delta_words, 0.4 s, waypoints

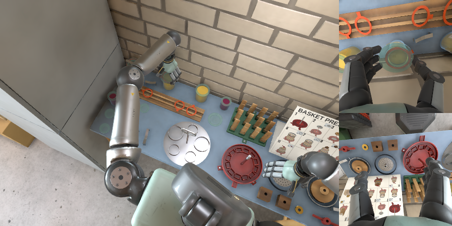R 443 1024 178, 0 100 -1, -91 0 41, 126, tips 0 -75 145, 23 74 147, 0 74 147, -23 74 147. L -21 1152 736, -1 100 -1, -81 0 58, 74, tips 0 47 145, 23 -39 146, 0 -44 146, -23 -38 146. Base. Camera 1291, -1 91 41, 100 1 0

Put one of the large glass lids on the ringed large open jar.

R near 1 L right 6 up 6 away 24 tipaway 0 close 15t500483498i500507499m500516498r500506500 B500500500
